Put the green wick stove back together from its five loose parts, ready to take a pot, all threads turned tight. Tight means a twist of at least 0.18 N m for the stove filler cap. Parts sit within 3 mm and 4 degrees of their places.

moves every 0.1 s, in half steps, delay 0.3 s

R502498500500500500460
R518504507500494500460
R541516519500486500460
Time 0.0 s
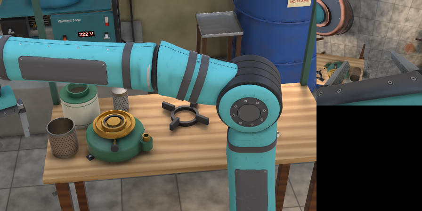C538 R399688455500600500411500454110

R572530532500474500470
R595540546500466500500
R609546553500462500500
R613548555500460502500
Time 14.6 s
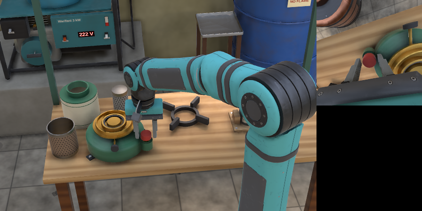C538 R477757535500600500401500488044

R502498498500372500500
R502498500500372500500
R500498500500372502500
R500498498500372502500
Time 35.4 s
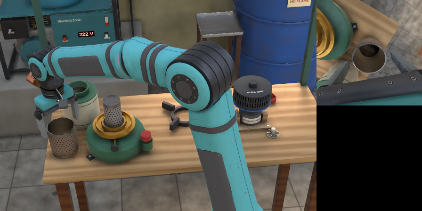C538 R410750540500600500428500430109

hold
R502496500500500500460
R502496500500500500460
R502496500500500500460
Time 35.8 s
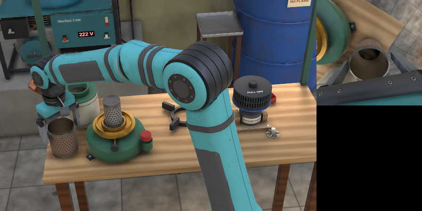C538 R410755539500600500428500430109

R502498500500500502460
R502498498500500502490
R502498498500500500490
R502498498500500500490
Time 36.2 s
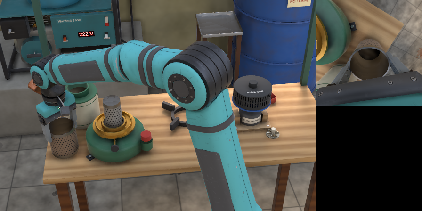C538 R410755540500600500428500430086

hold
hold
hold
hold
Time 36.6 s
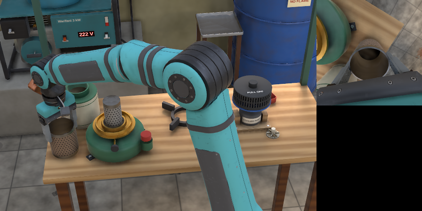C538 R410755539500600500429500430086

R502472500
R502444500
R504406500
R508386498
R512374501
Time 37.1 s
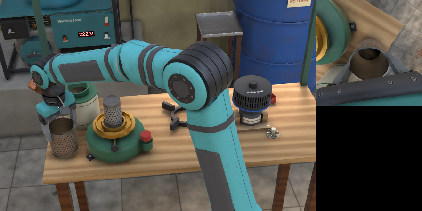C538 R410754540500600500428500430086

R518372501
R526376504
R538378504
R552386507
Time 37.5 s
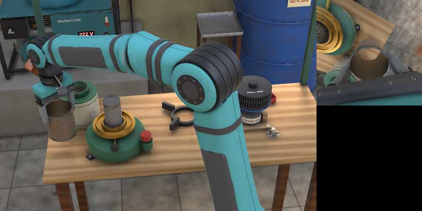C538 R411735540500600500428500430086

R568394508
R583408511
R597424512
R609444515
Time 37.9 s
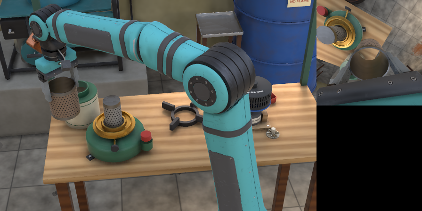C538 R418714541500600500428500430086

R615460515
R611482515
R599500512
R572524508
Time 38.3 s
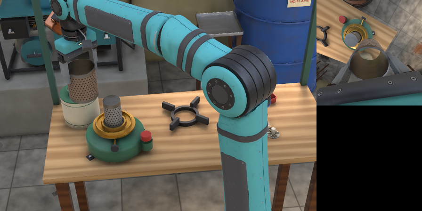C538 R435702543500600500428499430086

R544534505
R520530501
hold
hold
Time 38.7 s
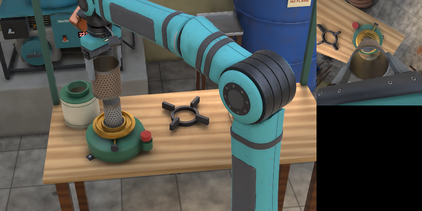C538 R450703545500600500428499430086

hold
R500526498
R500558498
R500596498
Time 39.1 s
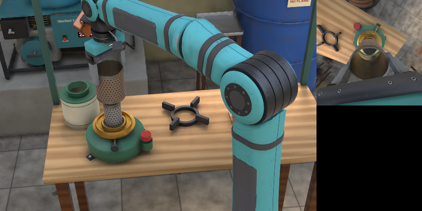C538 R452706546500600500428500430086

R500612498
R502604498
R502582498
R502554498
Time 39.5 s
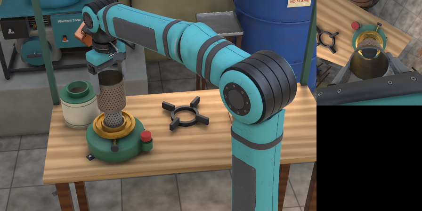C538 R452718546500600500428500430086

R502538498
hold
R502508500
hold
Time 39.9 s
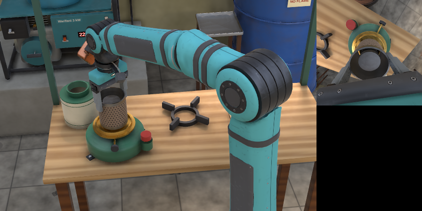C538 R452732546500600500428500430086

hold
R500498498500500500523
hold
hold
hold
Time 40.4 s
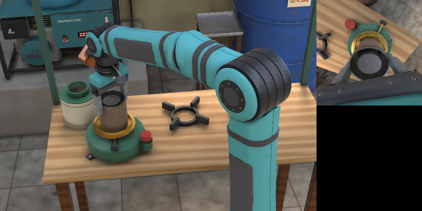C538 R452734546500600500428500430086

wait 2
R502472500
R502446502
R493428510500508500500
R481432523500518500500
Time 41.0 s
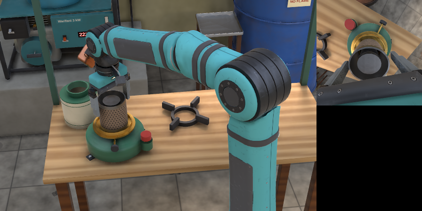C538 R452734546500600500428500430109

R461452542500530500500
R446472557500538500489
R438492566500542500500
R436506568500542500500
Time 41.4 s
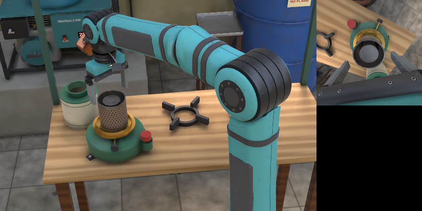C538 R450723548500600500424500435109

R438516568502542500500
R438522568502542500500
R438526568502544500500
R438528568500544500500
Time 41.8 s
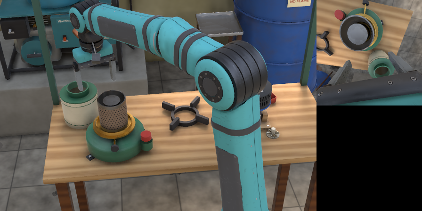C538 R439722559500600499410500456098

R440530564500542500500
R444532561500540502500
R455534549502534502500
R470530534502528500500
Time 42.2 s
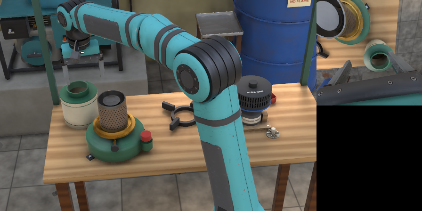C538 R427727571500600500402500481098

R485520517500516500500
hold
hold
hold
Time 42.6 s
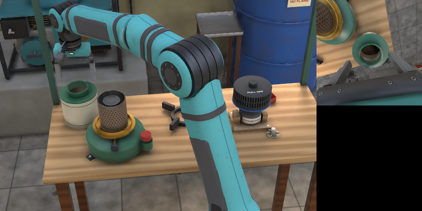C538 R420733580500600500400500501098

R502504500502508500500
R502514500502516500500
R502530500500518500500
R502540498500514500500
R502546498
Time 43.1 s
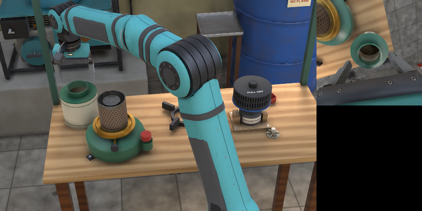C538 R419734580500600500400500503098

R502540498
R502524498
hold
hold
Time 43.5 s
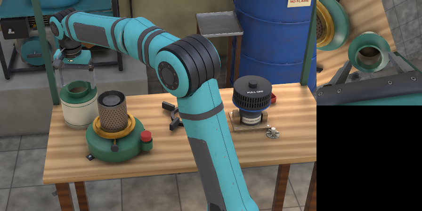C538 R419740580500600500401500512098

R502496500500500500460
R502496500500500500460
R502498500500500500460
R502498498500500500460
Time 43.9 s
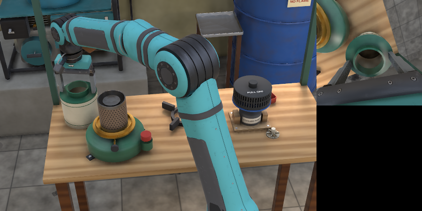C538 R419744580500600500401500513098

R502498498500500502490
R502498498500500502490
R502498498500500500490
hold
